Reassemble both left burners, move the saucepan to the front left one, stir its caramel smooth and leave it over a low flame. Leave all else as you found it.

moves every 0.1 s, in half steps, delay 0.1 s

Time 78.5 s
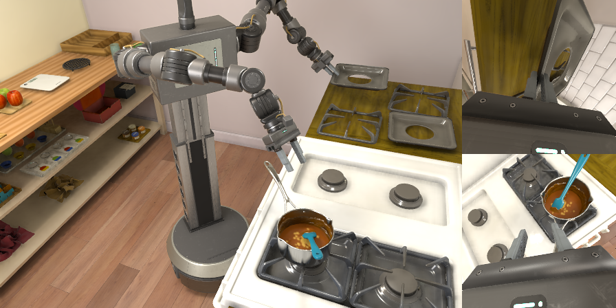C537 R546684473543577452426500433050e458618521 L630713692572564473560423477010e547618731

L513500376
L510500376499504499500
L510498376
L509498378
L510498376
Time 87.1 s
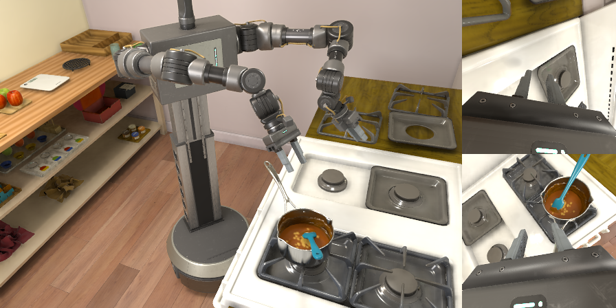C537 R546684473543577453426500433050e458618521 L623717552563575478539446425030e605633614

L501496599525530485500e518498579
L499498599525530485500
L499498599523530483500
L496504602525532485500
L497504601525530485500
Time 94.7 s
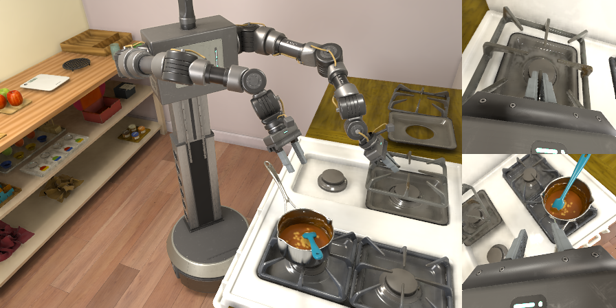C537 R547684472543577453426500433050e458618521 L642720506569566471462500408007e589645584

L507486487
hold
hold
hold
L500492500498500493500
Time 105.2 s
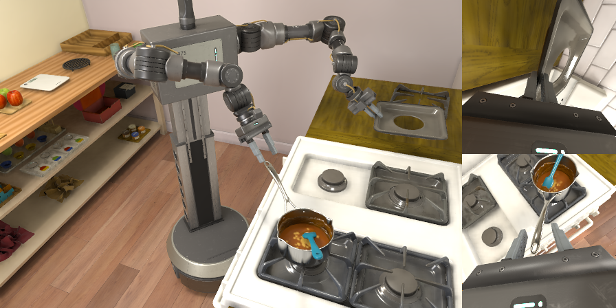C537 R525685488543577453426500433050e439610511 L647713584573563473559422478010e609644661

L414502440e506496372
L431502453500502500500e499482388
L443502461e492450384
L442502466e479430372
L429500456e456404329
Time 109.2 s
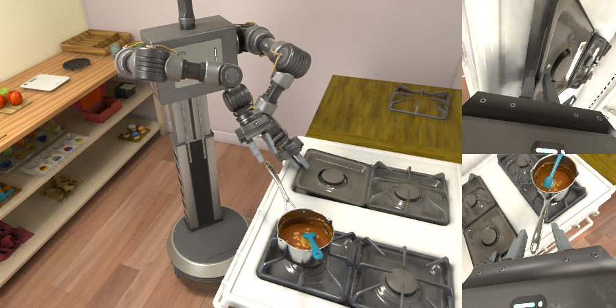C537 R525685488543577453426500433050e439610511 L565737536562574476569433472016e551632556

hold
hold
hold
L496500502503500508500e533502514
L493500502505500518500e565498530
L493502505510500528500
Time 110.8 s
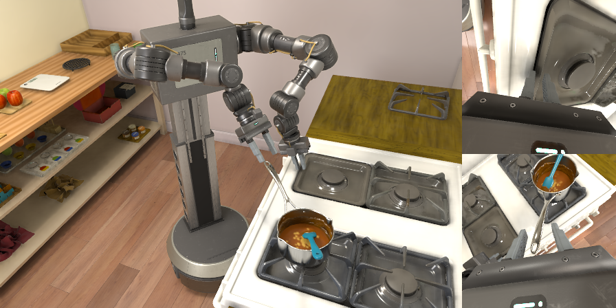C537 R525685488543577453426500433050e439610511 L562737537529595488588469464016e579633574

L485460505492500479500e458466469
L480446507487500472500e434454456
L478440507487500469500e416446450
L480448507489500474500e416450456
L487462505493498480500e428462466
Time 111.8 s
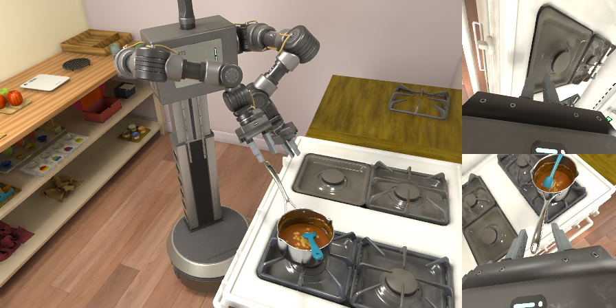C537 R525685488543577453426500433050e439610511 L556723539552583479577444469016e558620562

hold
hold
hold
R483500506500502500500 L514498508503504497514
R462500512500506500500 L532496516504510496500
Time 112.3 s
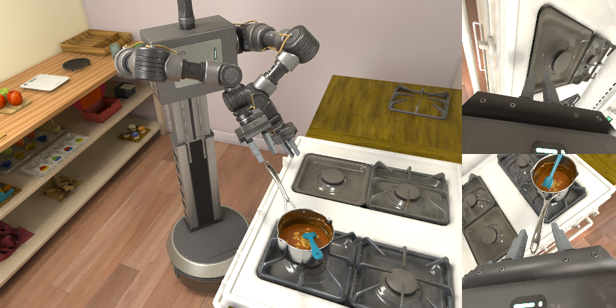C537 R525685488543577453426500433050e439610511 L556723539552583479577444469016e558620562

R430498520500512500500 L559492527508518491500
R406498525500516500500 L579488538511524488500
R390498532500518500500 L595484547515528484500e569484549
R384500535500518500500 L604484552516532482500e573484559
R381500535500518500500e458460502 L607484552516532482500e579486570
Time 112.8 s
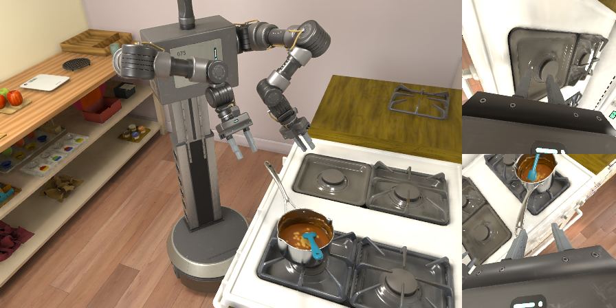C537 R509685493539576449420500440050e430607508 L570721546555580477567441454030e569618569

R383500533500520500500e468440517 L608484553516532482500e587490585
R381500532500520503500e476434527 L610484552516532482500
R381500535500520503500e485428535 L608486553516534482500e603512624
R384500535500518503500e489438533 L607486552516534482500e610532652
R391500533501518501500e493450529 L607486552516534482500e610554682
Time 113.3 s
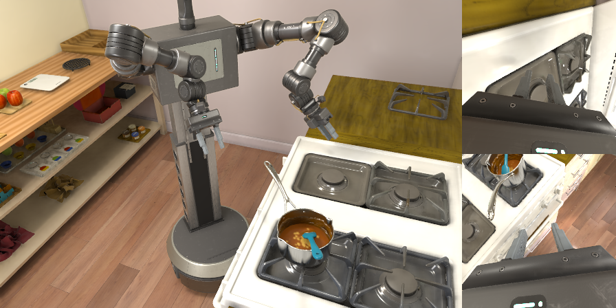C537 R478685501530576443411500454050e422594512 L598717559559575471540442429030e590617590

R415500525501514501500e495468520 L608488551516532482500e592570704
R438500517501512501500e502472521 L608492551516534482500e572582718
R466502507e506480517 L608494551516534482500e542586718
Re506488511 L608494551516534482500e516574702
L610494552515534481500
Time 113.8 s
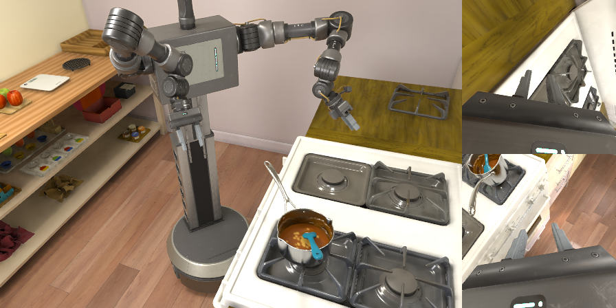C537 R462685506525576441408500462050e421585517 L621715570561572466514448416030e610632637

R500500500 L608496550515534481500
L607498549515534481500
L605500548516536482500
L604504546516536482500
L605506545515536481500
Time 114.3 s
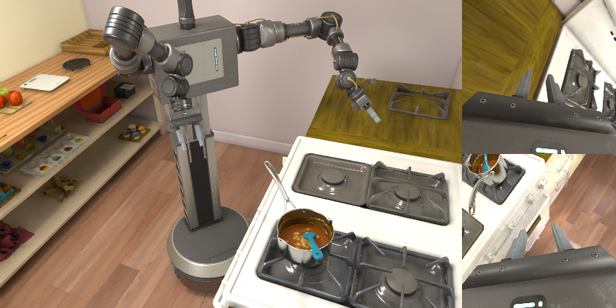C537 R462685506525577441408500462050e422585517 L650715584561568459480462410030e607642671

L605508545515534481500
L605510548516534482500
L602510545516534482500
L602510545516534482500
L602510545516534482500
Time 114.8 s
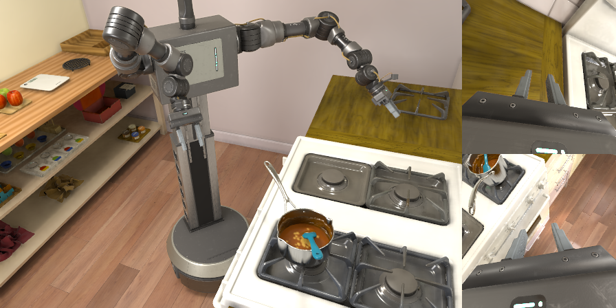C537 R462685506524577441408500462050e422585517 L675717596558565451452479415030e604644678

L604510546516534482500
L597510545515532484500
L590510541514528485500
L566508531511522488500
L545504519508514491500
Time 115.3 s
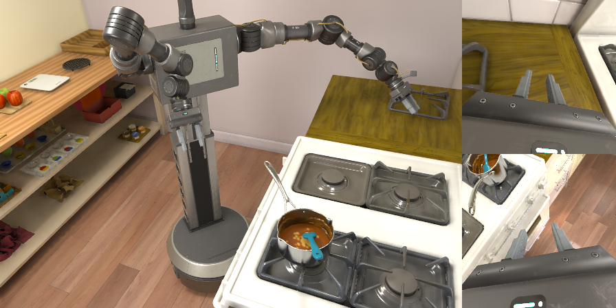C537 R462685506524577441408500462050e422585517 L696719606553564445431495428030e607645668

L520502510
hold
hold
L500498500
hold
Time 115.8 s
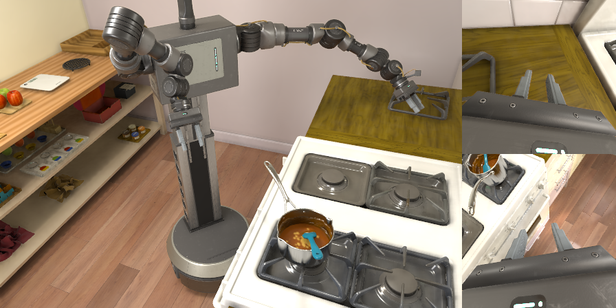C537 R462685506524577441408500462050e422585517 L702720609552564444427500432030e609648662

hold
B503500504
B512500517
B525501535
L504504501 B537502552
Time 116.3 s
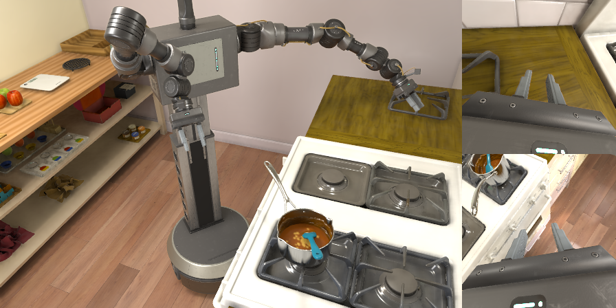C537 R466685505526576441409500459050e424585515 L703719614554564445429500430030e609648663

R511504492 B546503562
L507508499 B551503568
B551503568
B546503563
R495496506 B538502553
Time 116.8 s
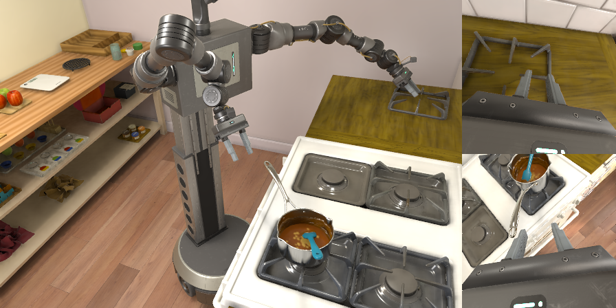C537 R509686490538577449420500440050e462585493 L715720651564565459446500416030e610648678

L494496506 B526501537
L496496500 B512501517
R491498500 L495494496
L493492495
R488498499
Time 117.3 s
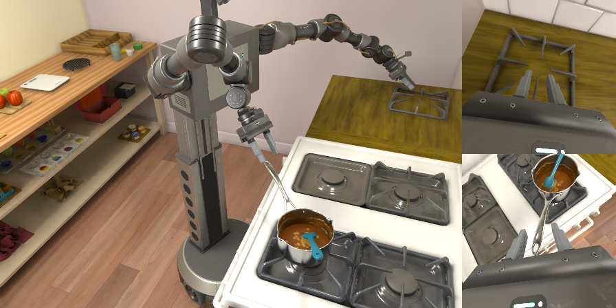C537 R526685488543577452426500433050e483585485 L716720666568565465454500411030e609648685

L499498498
hold
hold
R503500501
hold
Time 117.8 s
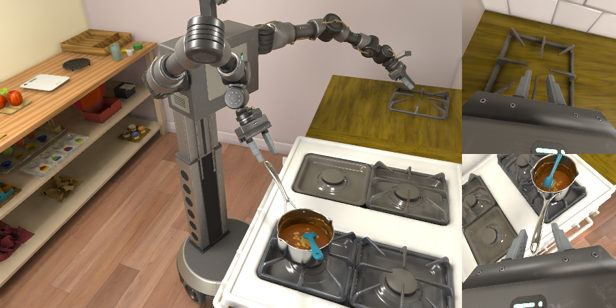C537 R525685488543577453426500433050e483585485 L716720666568564465454500411030e609648685

hold
hold
L504512498 B500500500
L507528496500502500500
L512544494
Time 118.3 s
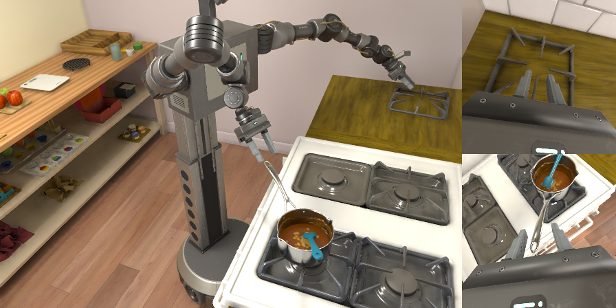C537 R525685489543577453426500433050e483585485 L716720666568564465454500411030e610648684

L510550493500502500500
L507550492
L503546496
L502538499
L498530501
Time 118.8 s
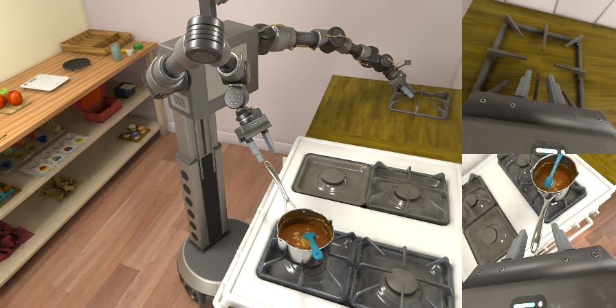C537 R525685488543577453426500433050e483585485 L718732665567565464453500412030e612660676

L500518500
hold
hold
L498498501500500500470
L498498501
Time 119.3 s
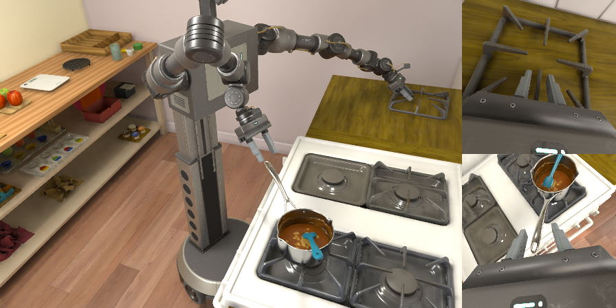C537 R525685489543577453426500433050e483585485 L718736665568564464453500412030e612666672

hold
hold
hold
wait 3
L502478499
L502456499
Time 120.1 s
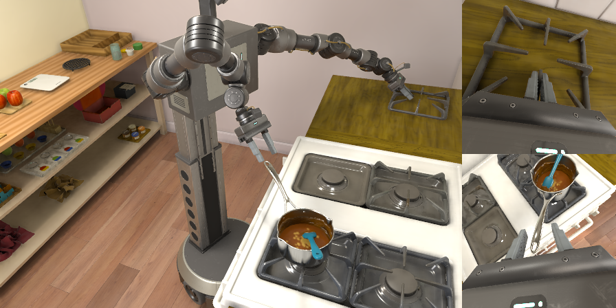C537 R525685489543577453426500433050e483585485 L718735665567565464453500412007e612666673

L502416499
L495392494497500495500
L472396467
L449424432
L434456404495500496500
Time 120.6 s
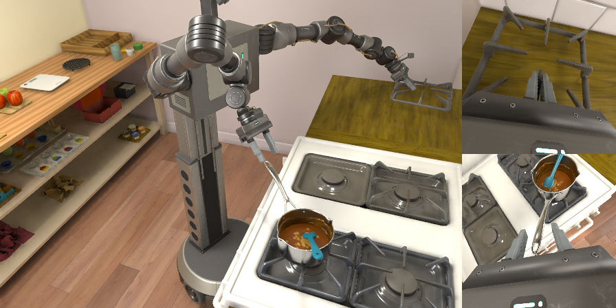C537 R526685489543577452426500433050e483585485 L717721664567566466454501411007e611648682

L433476393
L434490390496500497500
L436492391
L434492390496500497500
L431492394
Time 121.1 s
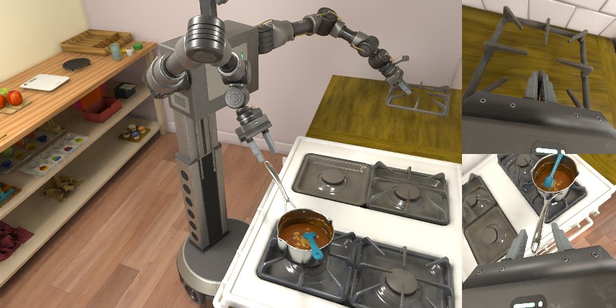C537 R525685489543577452426500433050e483585485 L702716640568566467456501410007e605643692

L428492393496500497500
L430492397
L431494394498500496500
L432496396498500496500
L433494393
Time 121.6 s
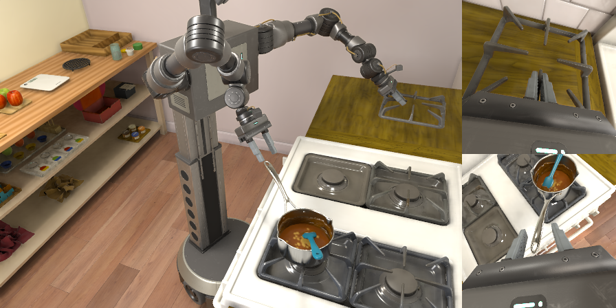C537 R525685489543577452426500433050e483585485 L688716618568565468457500410007e608643688

L431494394e532492440
L430494397499500498500
L430492397
L431494394498500496500
L431494394498500496500
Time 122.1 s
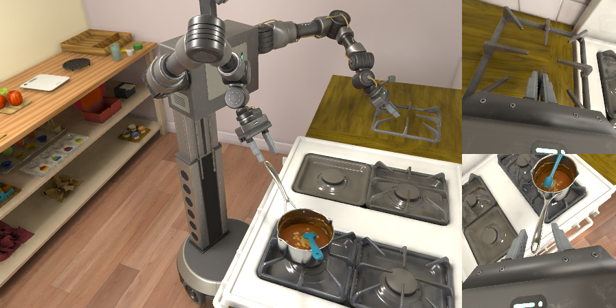C537 R525685489543577452426500433050e483585485 L670716591569565470459501409007e616641671

L428496398e529498388
L425494399e523496380
L420494404498502496500e515498373
L415494407498500496500e506498357
L408496410e497494344
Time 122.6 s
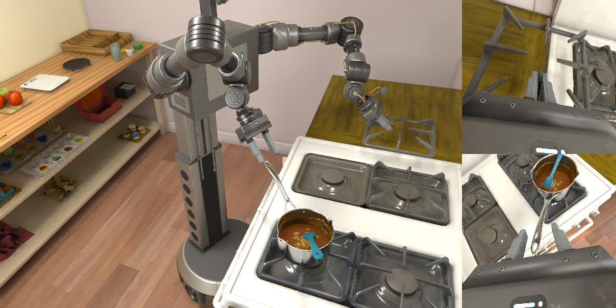C537 R525685488543577452426500433050e483585485 L654716567570565470461500408007e623641643

L404496415e481482334
L400498421499502498500e464464327
L397498428e442448316
L393498434e421442318
L391498442e397448321
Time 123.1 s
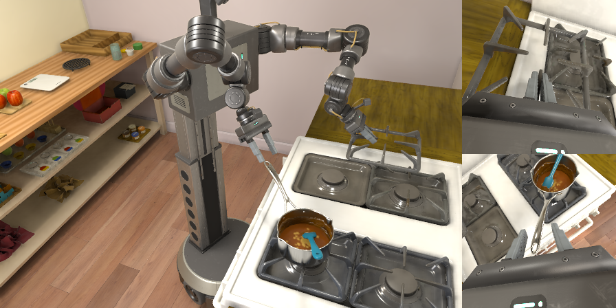C537 R525685488543577452426500433050e483585485 L634717549570565471462499408007e617635603

L390498449500500496500e382452336
L389498456e367458349
L387500462e358468367
L385500466e346470382
L386498467e341474398
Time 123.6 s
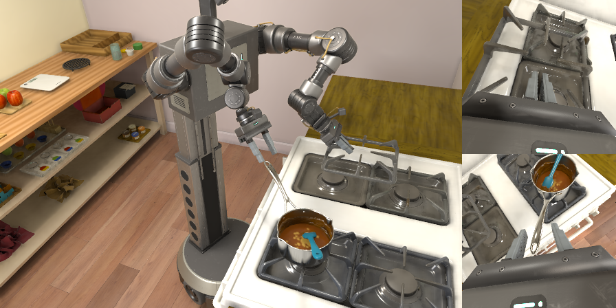C537 R525685488543577453426500433050e483585485 L605718535570565471463499407007e590625566

L391498473e358488423
L413498480e397502450
L441498486e436508473
L474496493e468506487
L492498497e483504493
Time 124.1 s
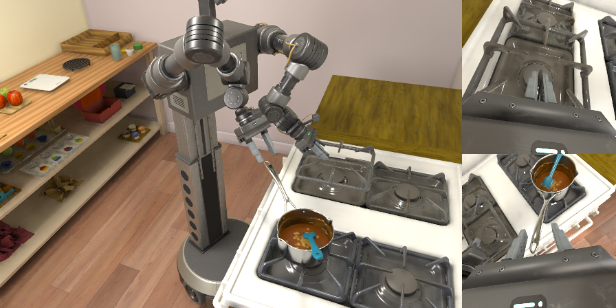C537 R524685488543577453426500433050e483585485 L583719529571565471462500407007e562622550

L498496501
L498496501
L498494501499500494500
hold
hold
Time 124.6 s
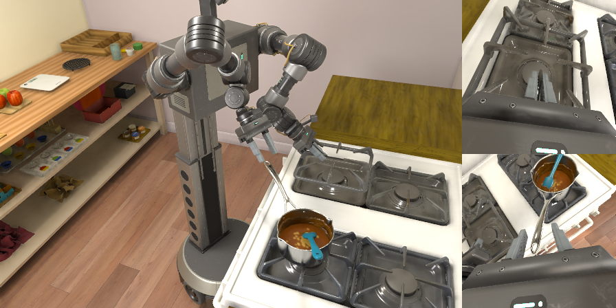C537 R525685488543577453426500433050e483585485 L581719528571565471462500408007e561622549

hold
hold
hold
L499494503
hold
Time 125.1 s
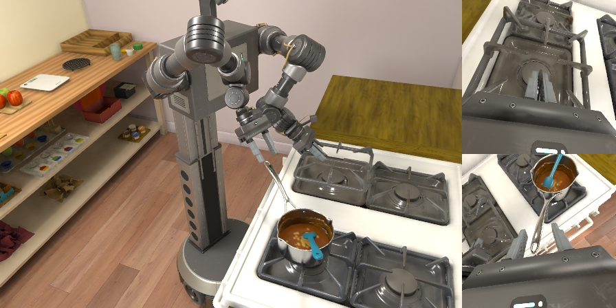C537 R525685488543577453426500433050e483585485 L581719528571564471462500408007e560623549

hold
L500494500498500496500
hold
hold
L496512502
L496530502
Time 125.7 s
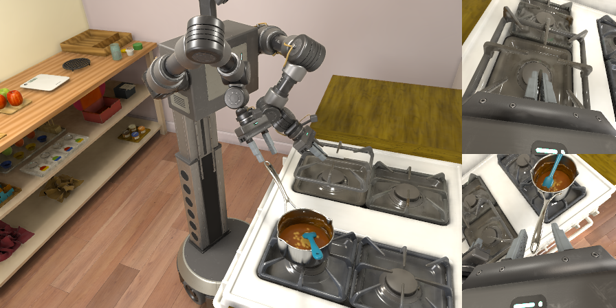C537 R525685488543577453426500433050e483585485 L582719528571564471462500408007e560623549

L495550503499500498500
L496554502500500500500
L496546502
L498530501
L498516501
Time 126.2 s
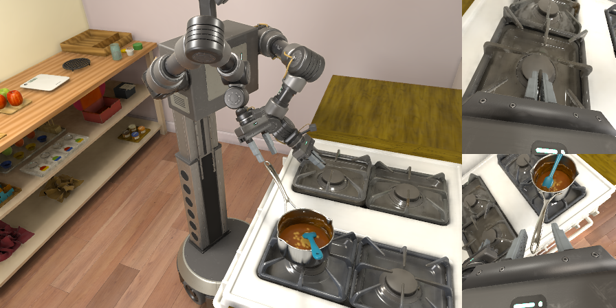C537 R525685488543577453426500433050e483585485 L581730528570565471462500408007e561633548

L498514501500500500517
L496510502
hold
hold
hold
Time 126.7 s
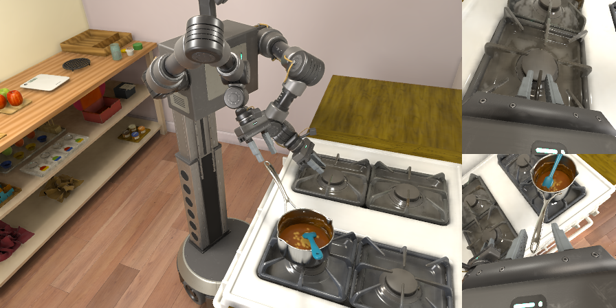C537 R525685489543577453426500433050e483585485 L581734529570565471462500408024e561636548

hold
hold
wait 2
L497500499
hold
hold
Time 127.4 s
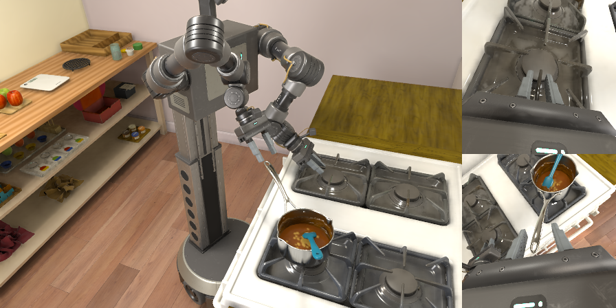C537 R525685488543577453426500433050e483585485 L581734529570565471462500408024e560636547

hold
R506506490500508500500 L500482500
R511512478500516500500 L501462502
R522522464501528502500 L504432503e499434507
R530528453501536502500 L508414507500502500526
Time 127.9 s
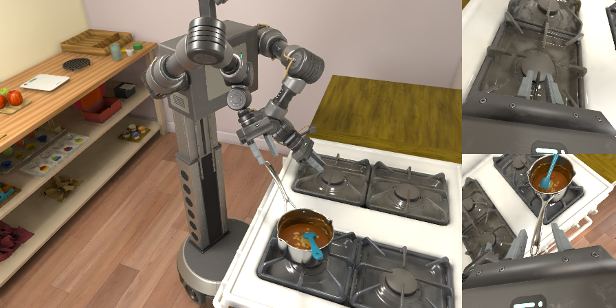C537 R526687486540577450422500438050e484586485 L581730528570565471462500408024e561634548

R533530447501540502500 L521404514500504500500
R529528448502538499500 L536406526501508502500e532394540
R523522458502532499500 L553418540502512504500e543392552
R516518471500524500500 L563426551503514505500e563402569
R510510485 L568432557505514504500e588416587
